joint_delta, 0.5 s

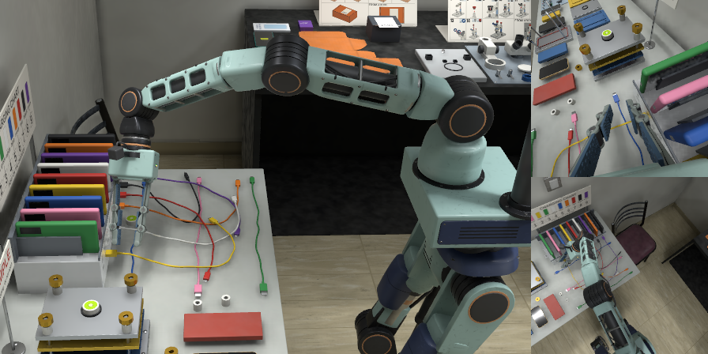R joints 1 72 -26 52 64 75 60, 705 23 106, 9 58 -81, 99 -15 0, 32. Torso joints 419. Base. Camera 532 1285 1041, -8 -84 -53, -100 7 4

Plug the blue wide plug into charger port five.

R529578508351472569498500 B500500500
